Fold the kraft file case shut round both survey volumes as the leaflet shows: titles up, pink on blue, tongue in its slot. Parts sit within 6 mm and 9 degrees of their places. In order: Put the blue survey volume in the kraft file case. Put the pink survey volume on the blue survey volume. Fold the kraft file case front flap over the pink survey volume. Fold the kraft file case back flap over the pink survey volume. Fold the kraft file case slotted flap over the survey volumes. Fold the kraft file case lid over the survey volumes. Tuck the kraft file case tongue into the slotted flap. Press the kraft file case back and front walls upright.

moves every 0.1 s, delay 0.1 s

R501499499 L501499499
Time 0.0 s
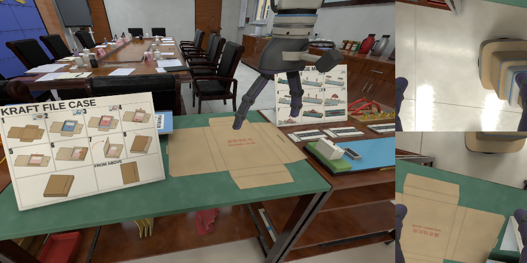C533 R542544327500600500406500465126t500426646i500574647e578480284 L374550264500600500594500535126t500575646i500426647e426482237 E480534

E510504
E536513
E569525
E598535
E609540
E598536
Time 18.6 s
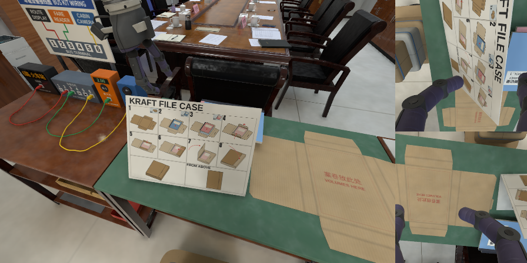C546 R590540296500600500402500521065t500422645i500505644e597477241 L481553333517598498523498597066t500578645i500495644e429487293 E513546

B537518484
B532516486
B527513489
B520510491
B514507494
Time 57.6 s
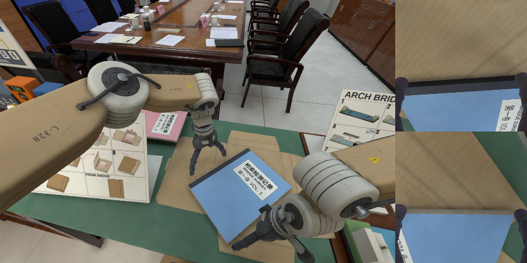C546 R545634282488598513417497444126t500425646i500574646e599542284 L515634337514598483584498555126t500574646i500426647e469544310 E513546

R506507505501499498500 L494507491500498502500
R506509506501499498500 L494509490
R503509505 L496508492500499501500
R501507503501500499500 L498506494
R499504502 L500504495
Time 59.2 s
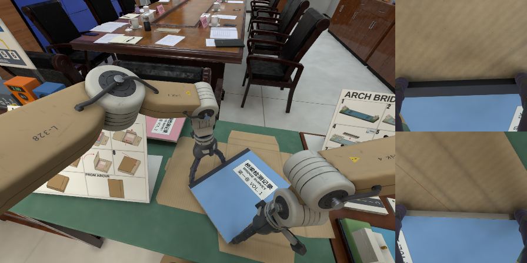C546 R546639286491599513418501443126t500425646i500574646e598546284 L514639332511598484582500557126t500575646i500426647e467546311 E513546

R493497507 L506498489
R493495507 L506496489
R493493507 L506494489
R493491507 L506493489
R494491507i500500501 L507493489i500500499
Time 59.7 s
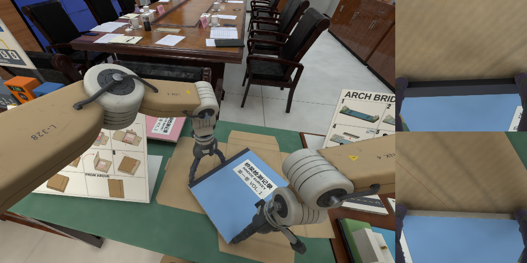C546 R546639286492599513418501443126t500426646i500574646e598545284 L514638332511598485582500557126t500574646i500426647e466545311 E513546

Ri500499501
Lt500501499i500501500
hold
hold
R495496507503499501500t500499499 L506499488498500498500t500502500i500502501
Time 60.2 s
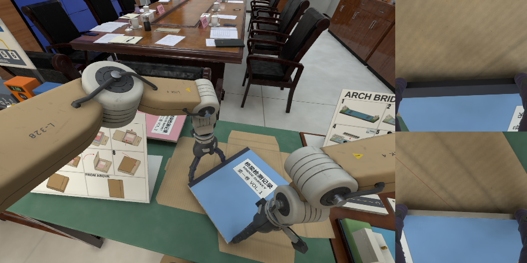C546 R546637286491599512418500443126t500426647i500575647e598545284 L514637332510598485582500558126t500574646i500425646e466544311 E513546

R499496508503497501500 L507498487498498498500
R503496510502495501500 L508498486498495498500i500502501
R506496511502493501500i500499500 L508498485498494498500
R508496512503492501500 L509498484498492498500
R509496513503491501500 L509498483498492498500t500501499
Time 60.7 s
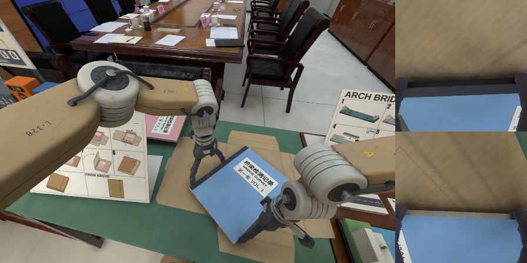C546 R550637288490599511423500436126t500425646i500574647e603544282 L514637330512598486577500564126t500575646i500426646e464544312 E513546

R510496514503491501500 L510498483498491498500t500501499
R511495515503490501500 L511498482498490498500
R512495516503490501500 L512498482498490498500i500501501
R512495516503489501500 L513497482498490498500
R513496516503489501500 L513497482498489497500
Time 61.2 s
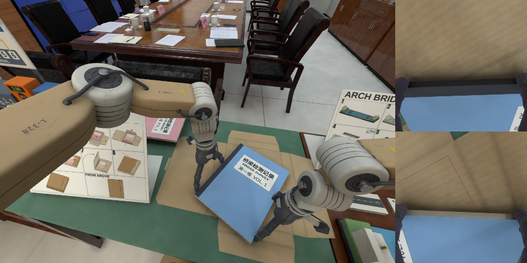C546 R559637292489599509437500423126t500426646i500575646e612543277 L516637326513598488563501577126t500576645i500427647e461546313 E513546

R513496516503489501500t500499500i500498501 L513497482499489497500t500499500
R512495517502489501500 L514497482499489497500
R512495517502489501500t500499500 L514497483499490498500
R511495517502490502500i500497501 L514497484499490498500t500498501i500499499
R511496516502490502500 L515496484499490497500
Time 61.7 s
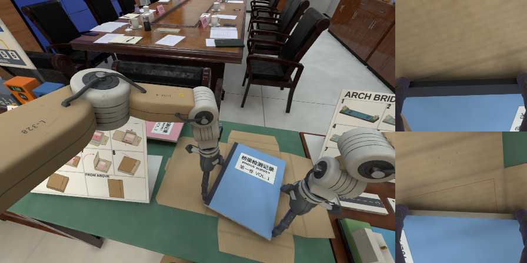C546 R569637298487599507455501411126t500427647i500575646e619541272 L519637321515598491545502589126t500576645i500428648e460548314 E513546

R509496515502490501500t500498499 L515496485499491497500i500498499
R508496516502491501500t500497499i500496502 L515497486500491497500i500498499
R507495515502492501500i500495502 L514497487500492498500t500497501
R505495514502493501500 L514497487500493498500i500497499
R503495513502494501500 L514496488500494498500t500497502
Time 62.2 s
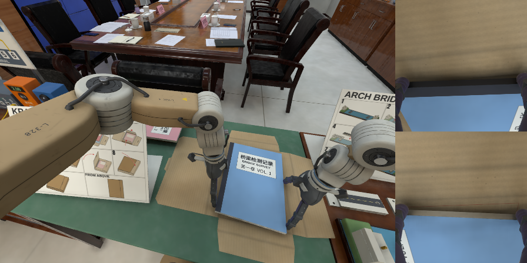C546 R577637303486599505472501404126t500427647i500576646e622540269 L523637317517598493527502596126t500576645i500427647e461550313 E513546

R501496512502495502500t500496498i500494502 L513496489500495498500t500496502
R498496509502497502500 L512497491
L510497492499500497500
Ri500493503 Li500496499
Lt500496502
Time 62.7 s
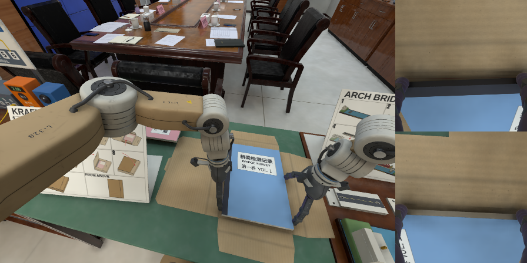C546 R580637306485599504481501402126t500425646i500576646e622540269 L525637315517598495519502598126t500575646i500427647e463551312 E513546

Ri500492503 Li500496498
Ri500491503 L507497495501503497500t500496501
R491497503502503501500 L507499495
R490498503503503500500i500491504 L506500495502503497500t500495501i500496498
R490499502t500499500i500490504 L506501495502503496500
R491499502502503501500 L506500495
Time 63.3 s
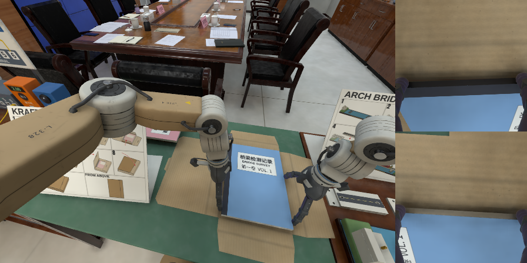C546 R580637306487599506480503402126t500424645i500576646e622540269 L525637316518598496519501598126t500575646i500426647e462551312 E513546

R491498503i500489504 L507500495
hold
Rt500501500 L507498494500503497500i500496499
Ri500489503
R491497503 L507497494500503498500
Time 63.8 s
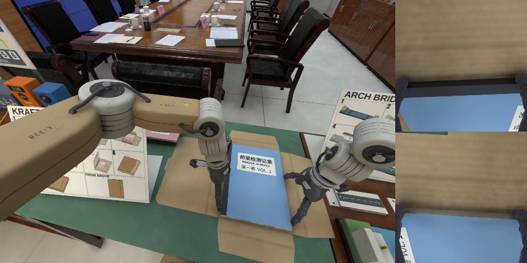C546 R580638306488599507480504402126t500424646i500576646e622540270 L525639316520598497520499598126t500575646i500426646e461552313 E513546

Ri500488504
Rt500502501i500488504
R492497503
R493497503t500503501i500487504 L506496494
R496497502 L503496495t500495502i500497498
R499496501t500503501 L500496496
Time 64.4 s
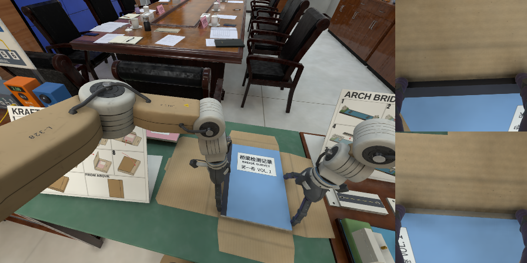C546 R580638306487599507480504402126t500424645i500575646e622540269 L525639316519598497520499598126t500575646i500426647e461552313 E513546

R502496500i500487504 L496496497
R505495499 L493495498
R506492499t500499500i500496502 L492492500t500498501i500501501
R505488498i500505499 L492485501t500502499i500502501
R502483501i500510497 L493478509t500504499
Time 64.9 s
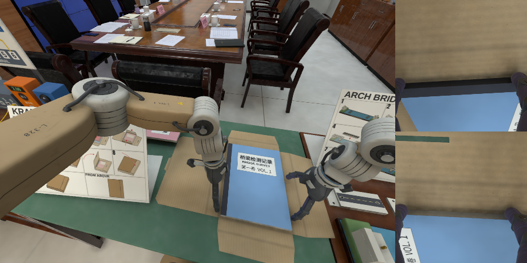C546 R582637306486599508478504402120t500426646i500563650e624539267 L523637316521598497522499598126t500570648i500423645e458551314 E513546

R501478507i500509497 L493475525i500502501
R498479518i500506498 L494477542
R494482531499500501500i500503499 L495480553499500499500
R491487538 L494483557
R490487541499500501500 L491485558
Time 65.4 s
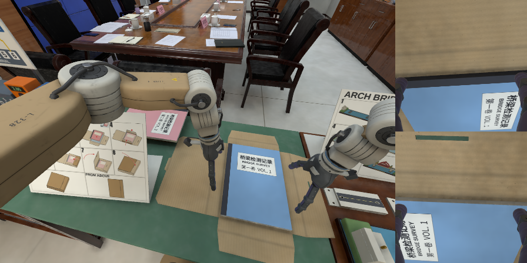C546 R582628314485599507478504403126t500425646i500573647e622535270 L521627331521598496522500597126t500574647i500426647e458544315 E513546

R490487541500500501500 L484485556500499500500e541493482
R490487541500500501500 L474486552e532501485
R490488541500500501500 L462485544502500499500e504502498
R490489540500500501500 L449492528
R491489537500501501500 L445498518
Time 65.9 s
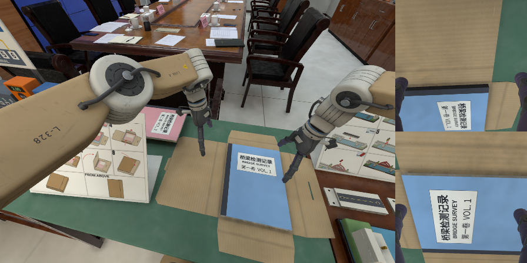C546 R577622335483598505478501402126t500425646i500573647e603534281 L511620358522597494522501597126t500574647i500426647e469541310 E513546

R493491529 L454500509
R495492519501500500500 L470499503
R498494508 L486498498
R500497500
hold
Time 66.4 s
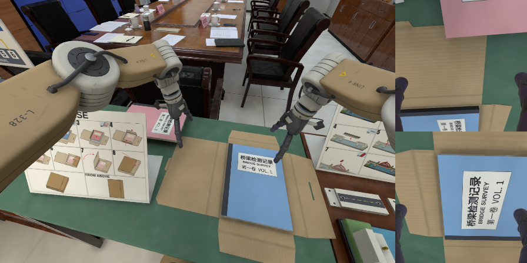C546 R575618348481598504478500402126t500425646i500573647e582538287 L493620364523597495522500598126t500574647i500426647e456538315 E513546

hold
hold
hold
R500499494 L499499495
R501498493
